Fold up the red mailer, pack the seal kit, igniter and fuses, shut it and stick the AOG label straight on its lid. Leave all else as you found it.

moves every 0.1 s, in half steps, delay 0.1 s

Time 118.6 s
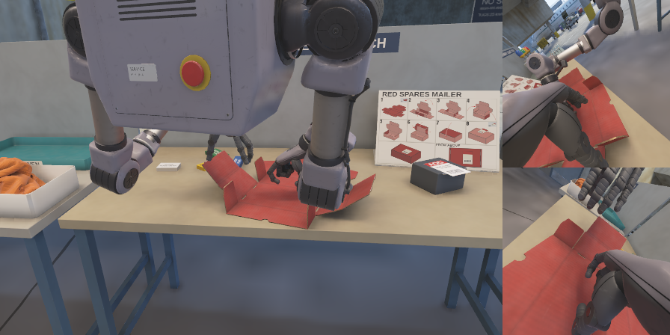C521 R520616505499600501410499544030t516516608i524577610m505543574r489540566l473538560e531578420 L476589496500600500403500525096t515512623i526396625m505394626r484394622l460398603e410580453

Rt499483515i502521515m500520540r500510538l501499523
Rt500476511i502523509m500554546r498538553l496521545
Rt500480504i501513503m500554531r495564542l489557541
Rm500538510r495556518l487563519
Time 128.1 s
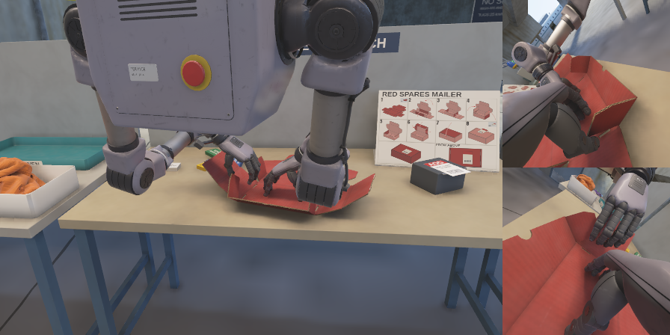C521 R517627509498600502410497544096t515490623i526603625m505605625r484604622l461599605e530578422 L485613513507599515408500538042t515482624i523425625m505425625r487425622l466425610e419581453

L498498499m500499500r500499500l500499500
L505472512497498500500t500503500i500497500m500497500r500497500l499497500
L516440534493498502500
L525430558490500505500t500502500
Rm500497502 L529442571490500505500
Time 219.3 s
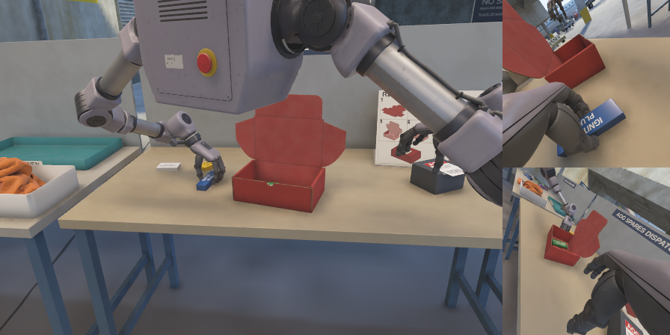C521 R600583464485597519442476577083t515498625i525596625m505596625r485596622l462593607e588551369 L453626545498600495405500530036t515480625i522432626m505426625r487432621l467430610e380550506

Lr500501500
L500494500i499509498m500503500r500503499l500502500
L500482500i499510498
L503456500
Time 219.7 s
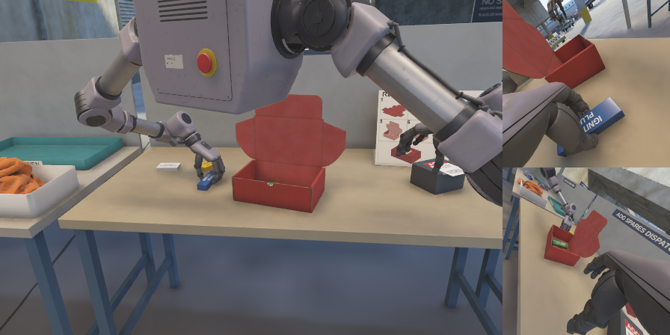C521 R600583464485597519442476577083t515498625i525596625m505596625r485596622l462593607e588551369 L453625545498600495405500530032t515477624i522431626m505430625r487432621l468433610e379549507

L508424494l500502499
L525410479500498500500
L551418462
L571436447500498500500r500502500l499500500
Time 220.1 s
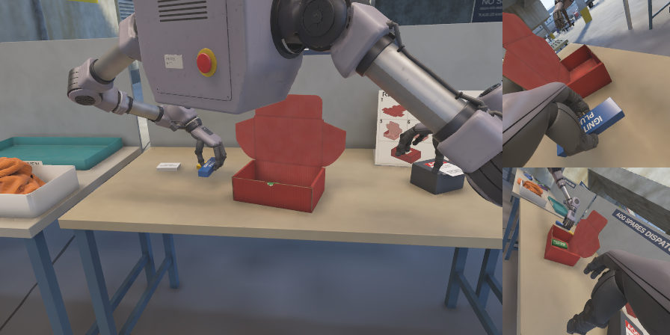C521 R599584464485597519442476577083t515498625i525596625m505596625r485596622l462593607e588551369 L458609541498600495404499529031t515477624i522431626m505430625r487432621l468433609e374534515

L583448442
L588458443498498499500
L592470447498496499500
L598478449500496497500
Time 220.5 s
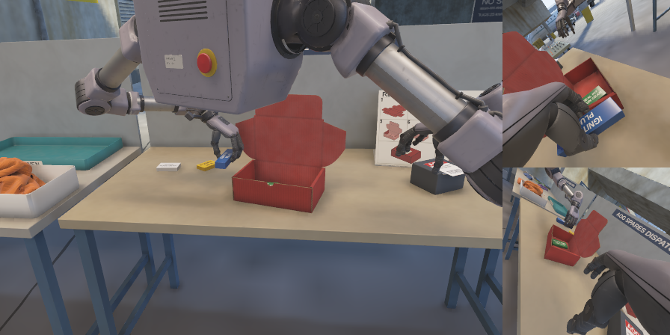C521 R600583464485597519441476577083t515498625i525596625m505596625r485596622l462593607e588551369 L474600530498600495404499528031t515477624i522431626m505430625r487431622l468432609e379544513

L601484452500496497500
L603488456500496500500
L603492459500496500500
L606496459498496499500
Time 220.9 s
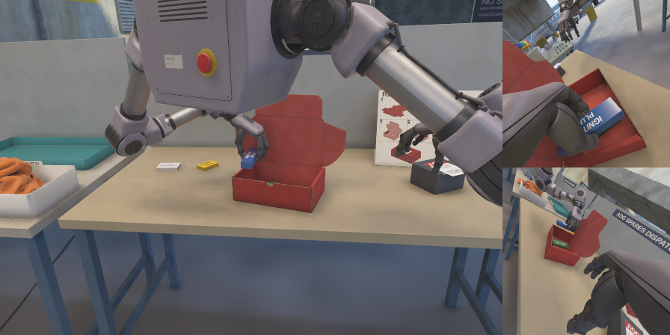C521 R600583464486597519441476577083t515498625i525596625m505596625r485596622l462593607e588551369 L495598521499600496403500525031t515477624i522431626m505430625r487431622l468432609e402571500

L604498457498496499500
L605504460500494500500
L602514466500492500500
L578540477
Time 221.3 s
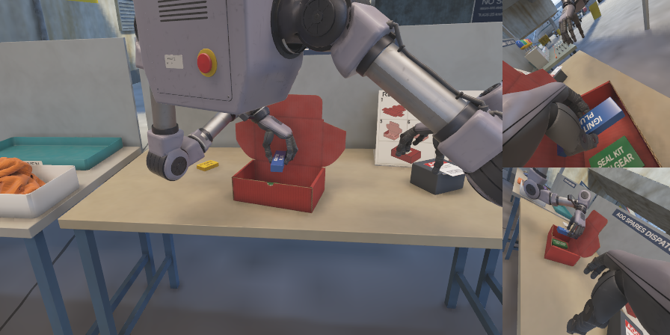C521 R600583464486597519441476577083t515498625i525596625m505596625r485596622l462593607e588551369 L520599512499600495402500520031t515477624i522431626m505430625r487431622l468432609e442585477

L539576491
L506598500
L496602502
L497580500
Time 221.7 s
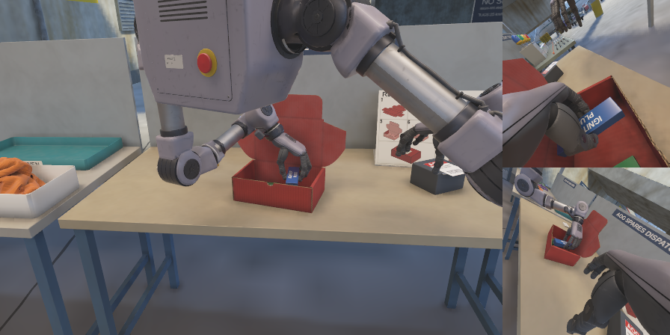C521 R599583464485597519442476577083t515498625i525596625m505596625r485596622l462593607e588551369 L525616510499600495402500520031t515477624i522431626m505430625r487431622l468432609e445585470

L497552500
L497524500
hold
Lt500486497i499510497m500501499r500504499
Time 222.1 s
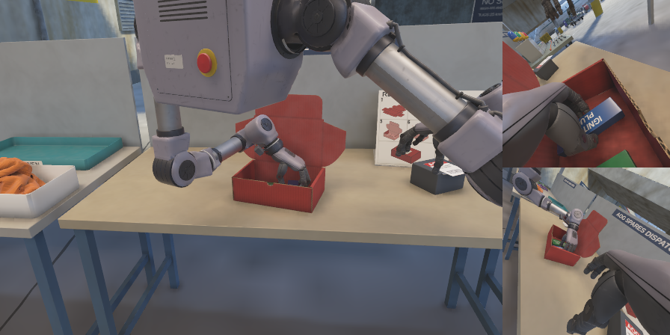C521 R600583464485597519442476577083t515498625i525596625m505596625r485596622l462593607e588551369 L524624510499600495402500520031t515477624i522431626m505430625r487431622l468432609e443585469

hold
hold
L499506502
L500514500t500489498i500507498r500502499
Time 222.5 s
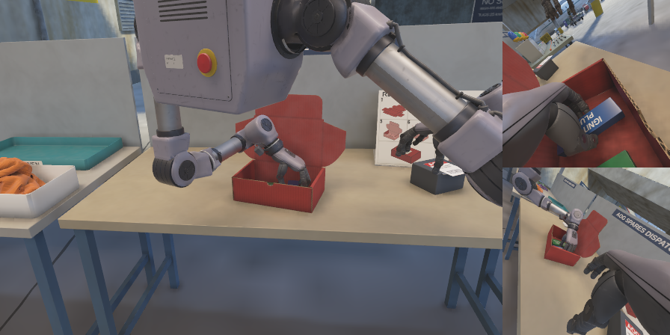C521 R600583464485597519442476577083t515498625i525596625m505596625r485596622l462593607e588551369 L525624510499600495402500520031t515477624i522431625m505430624r487432622l468432609e443585469

L500512500t500496500i500502500r500501500
Lt500501500i500499500m500499500r500499500l500499500
hold
Li500499500m500498500r500499500l500498500
Lt500501500i500499500r500499500
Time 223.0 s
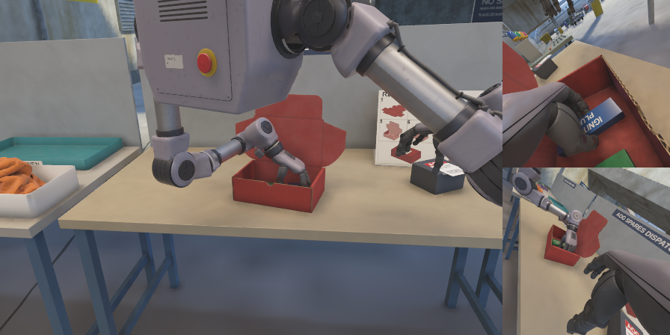C521 R600583464485597519442476577083t515498625i525596625m505596625r485596622l462593607e588551369 L525626510499600495402500520036t515479624i523429626m505428624r487430622l467431609e443585469

Lt500503500i500497500m500497500r500497500l499497500
Lt500507500i501492500m500493501r499492500l498492500
Li501492500m500493501r499491500l498491500
Lt500504500l498492500
Ll499496500
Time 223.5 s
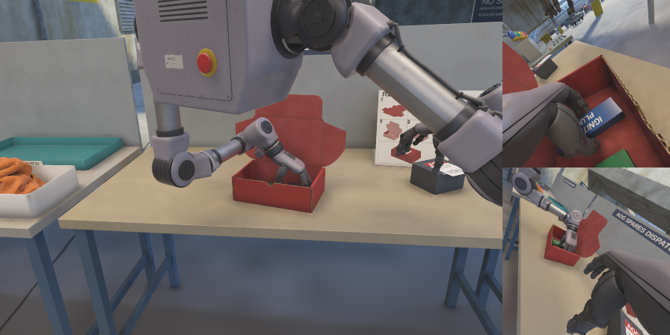C521 R600583464485597519442476577083t515498625i525596625m505596625r485596622l462593607e588551369 L525626510499600495402500520048t515485624i523422626m505422625r486422622l466423609e443585469

hold
L500494500
L500470500
L500442500t500501500i500499500m500498500r500498500l500499500
L502414501t500504500i500495500m500495500r500495500l499496500
